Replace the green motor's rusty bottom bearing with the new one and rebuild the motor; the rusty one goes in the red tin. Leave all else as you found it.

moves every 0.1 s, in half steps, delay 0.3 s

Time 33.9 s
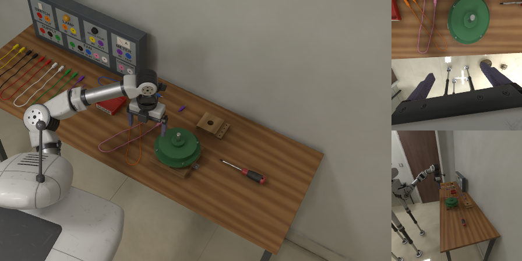C552 R481826502500600500595500469110e399800486

hold
B504501500
B515504500
B529509500
B543513500
B553516500
B558517501
B558517501
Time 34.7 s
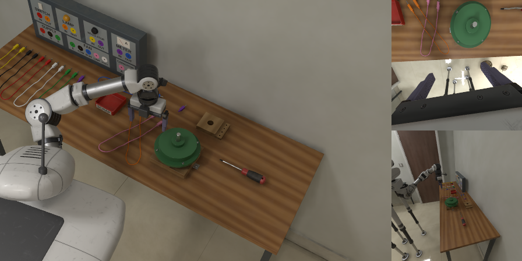C552 R482826510500600500595500469110e399800492

B553515500
B545513500
B532510500
B518505500
hold
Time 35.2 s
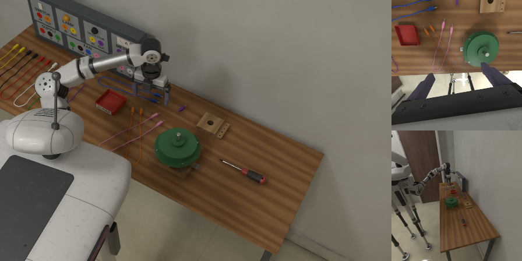C552 R483826540500600500595500469110e400800521

hold
hold
hold
hold
hold
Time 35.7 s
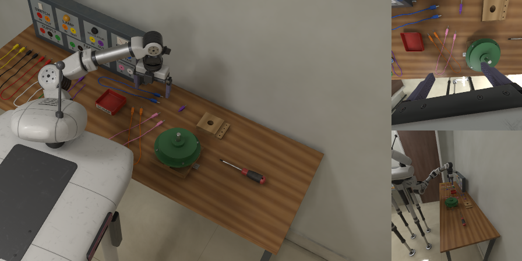C552 R483826547500600500595500469110e401800531

hold
R522510492500492500460
R546520481500482500460
R575532466500472500460
R595540460500464500460
R605544456500460500461
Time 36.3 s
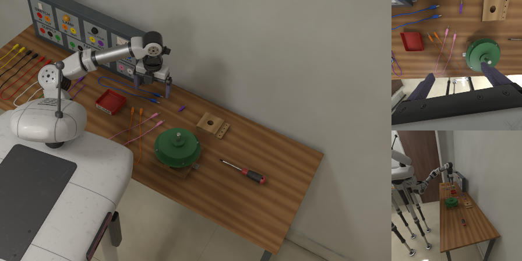C552 R484826546500600500596500471110e402800531

R607544456500460500500
R607544454500460498500e596516518
R607546454500460498500e600524516
R607548456500460500500
R607544456500458500500
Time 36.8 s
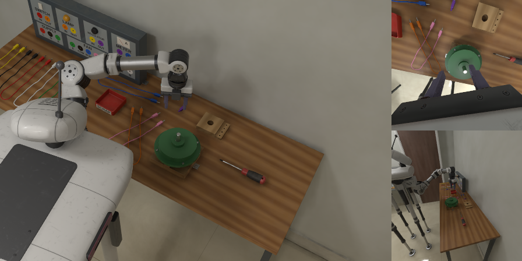C552 R508836537499600500600501501054e420796534

R607544454500458498500e606532498
R607544454500460498500e606540494
R607546456500460498500
R607544456502460498500
R605544456502460500500
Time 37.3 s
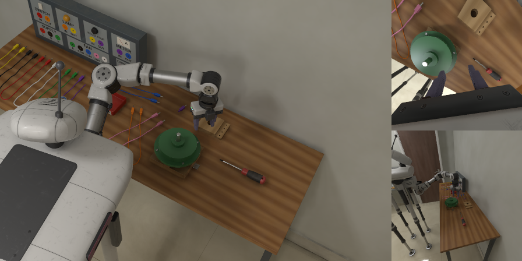C552 R536848525499600500593501537054e447802535

R607546456500460500500
R607546456500458498500
R603546458500460498500
R591546462500466498500
R575548470500472498500
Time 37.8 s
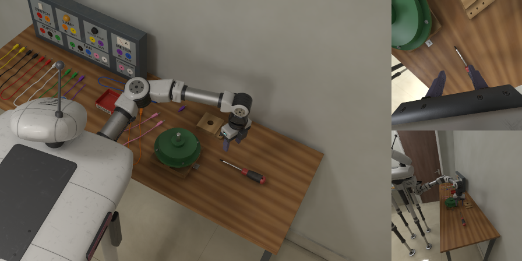C552 R563860513499600500574501568054e475808526

R550550481502482498500
R526548491502490498500
R510536498
R502524502
R500512502
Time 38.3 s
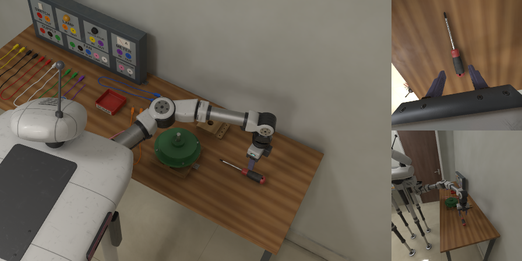C552 R585873504499600500552501585054e495817513

hold
hold
hold
hold
R500512498
R500526498
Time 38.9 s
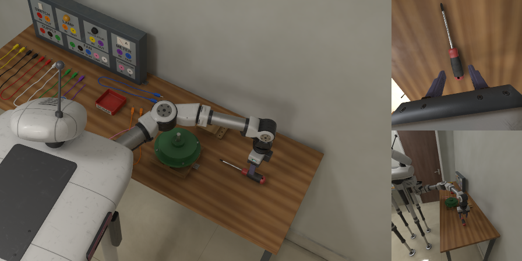C552 R586878503500600500551500586054e496819513

R500542498
R500550498
R500554498
R500548500
R500536500
R500522500
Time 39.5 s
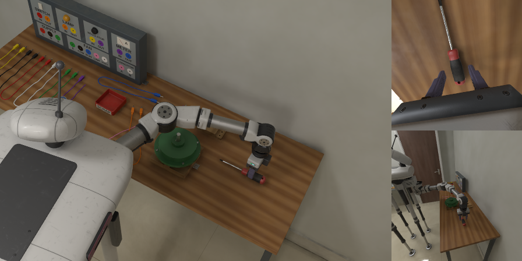C552 R586886503500600500551500586054e496823513

R500510500
hold
hold
R500500500500500500494
hold
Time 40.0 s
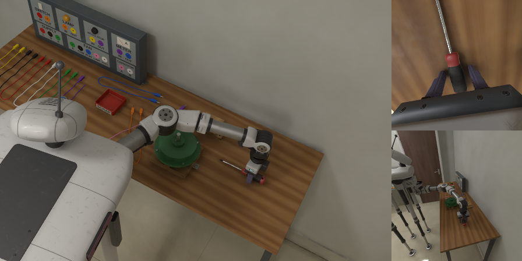C552 R586894503500600500551500586054e497827514

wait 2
R500500500500500500494
hold
R500500500500500500494
hold
R500500500500500500494
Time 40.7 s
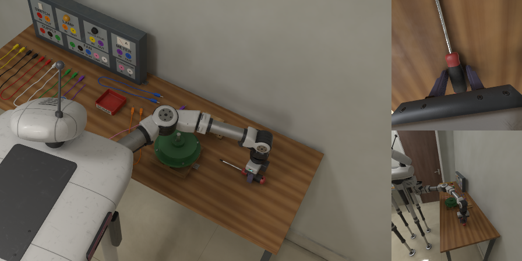C552 R586894503500600500551500586044e497827514

hold
R500500500500500500494
hold
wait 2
R500482500
R500460500
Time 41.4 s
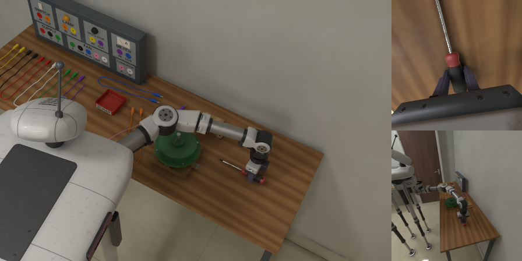C552 R586894503500600500551500586033e497827514

R500432500
R500420494500506502500
R493440466500530502500
R487472436500558500500
R482496416500576500500
R480502410500584500500
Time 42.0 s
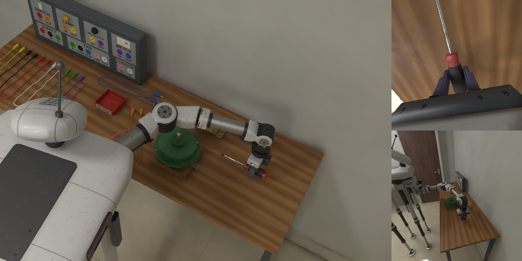C552 R586882503500600500552500586033e496821513

R480506404500586500500
R480506406500586500500
R480506406500586502500
R480506406500586502500
R480506406500586500500
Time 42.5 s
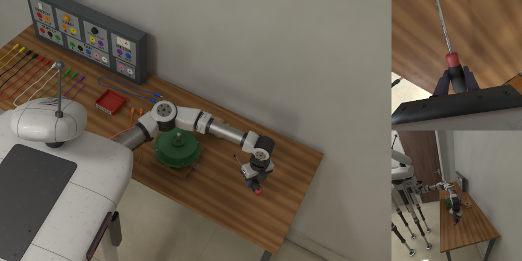C552 R582879482500600500593499536033e496819512

R480508408498584500500
R482514418500576500500
R484520430500564500500
R489532452500544500500
R493542472500524500500
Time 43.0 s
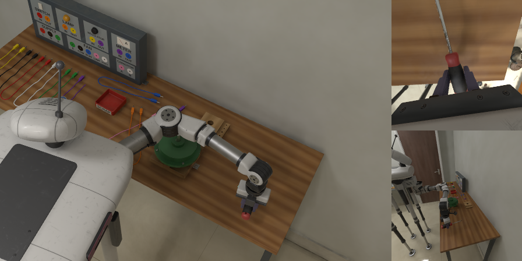C552 R576881458500600500592500461033e501821507

R498548488500510500500
R500544496
R500532500
R500518500
R500508500
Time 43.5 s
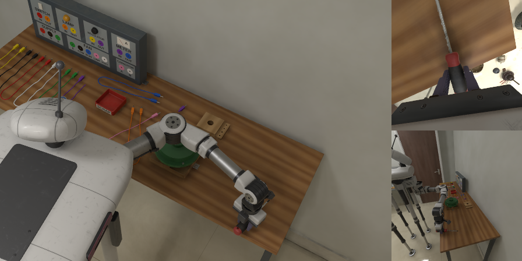C552 R574890447500600500572500431033e504826504

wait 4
R500500500
hold
hold
hold
R500500500500500500517
hold
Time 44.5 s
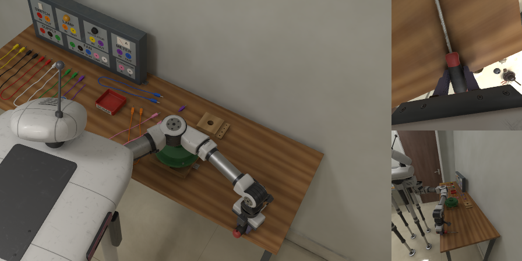C552 R574894447500600500572500431033e505828504

hold
hold
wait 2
R500500500502500498500
R502502502508500492500
R502500504518498484500
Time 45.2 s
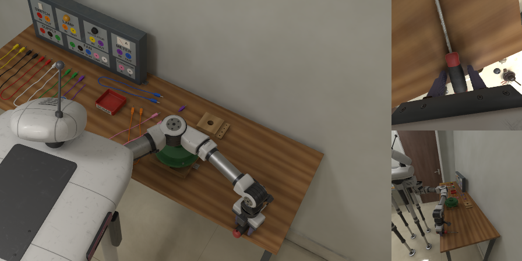C552 R574894447500600500572500431050e505828504

R502494504527498473500
R504490504535498467500
R504490506539498465500
R504490506539498463500
R504492506541498463500
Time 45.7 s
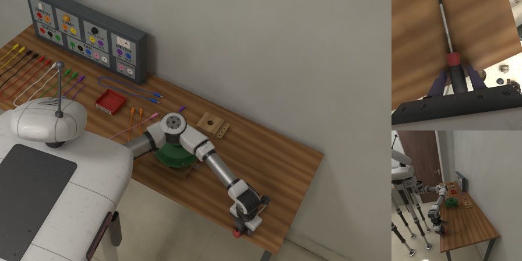C552 R574894447514598515573500432050e504824503

R504494508541498463500
R504496506541500463500
R504496504541500463500
R504496504539500465500
R504498502537500465500
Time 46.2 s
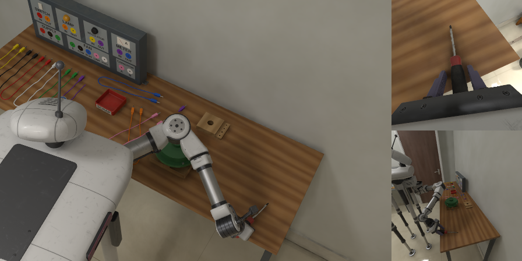C552 R576892449543577548574500433050e507814494

R502498502535500467500
R502500502535500469500
R502500502533500471500
R502500502529500473500
R500502502525500477500
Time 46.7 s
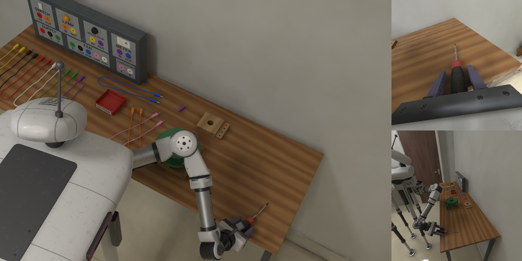C552 R577891450562540568574500433050e514814480

R500502502522500480500
R500502500516500486500
R500500500510498492460
R500498500504498496460
R500502500500500500460
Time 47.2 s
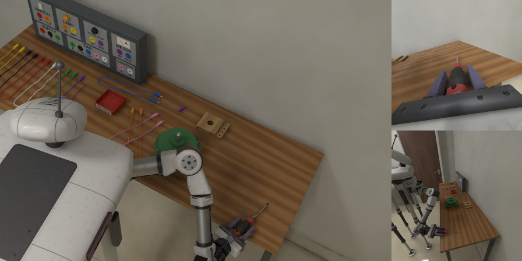C552 R577891450567509574574500433050e518821468

hold
R500500500500500500460
R500500500500500500466
hold
hold
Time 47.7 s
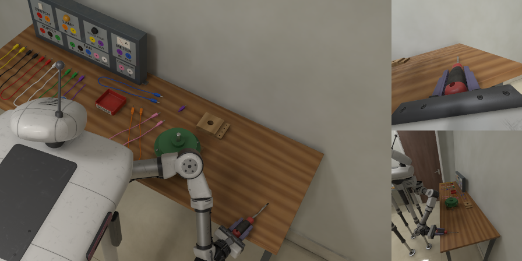C552 R577891450567505574574500433034e518823466

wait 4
R500490500500500502500
R500480502498500504500
R502458502490500508500
R504440504480500514500
R508424510473500525500e465422563
R512418516467500531500
R518412520463500535500e446434587
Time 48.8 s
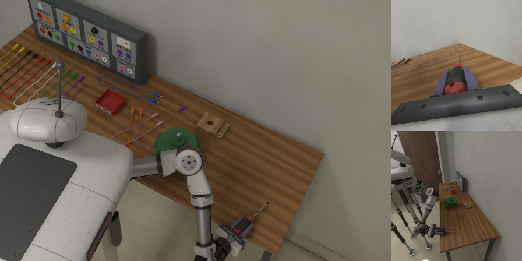C552 R577887450567510574574500433033e517818468

R523406523459500539500e448474599
R525404529455500541500e452498597
R521404534453500541500e458500577
R511412538453500539500e469514561
R501424548453500541500e477522551
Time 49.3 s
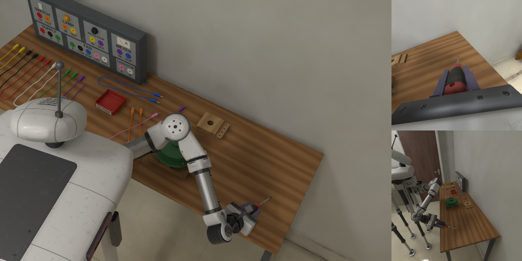C552 R581865454558549565574501433033e506802489

R491438564455500543500e477518543
R484444570455502543500e477500531
R476448571457502541500e479496522
R469450567459506537500
R451462561469516531500
